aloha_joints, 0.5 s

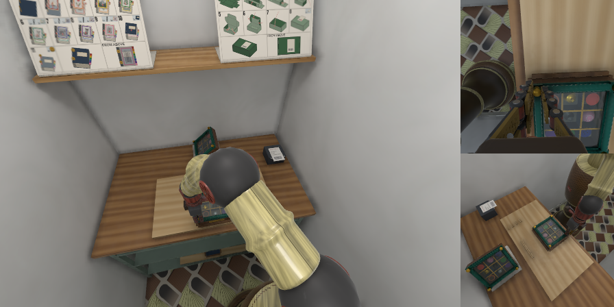R joints -46 26 33 91 0 30 -62, 421 404 92, 0 0 -100, 95 30 0, 14. Torso joints 338. Base. Camera 56 208 988, 67 8 -74, 12 -99 0
[-0.800, 0.453, 0.580, 1.581, 0.006, 0.523, -1.084, 0.10, 0.338, 0.000, 0.000, 0.000]

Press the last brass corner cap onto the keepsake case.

[-0.799, 0.457, 0.581, 1.579, 0.007, 0.520, -1.087, 0.19, 0.338, 0.000, 0.000, 0.000]
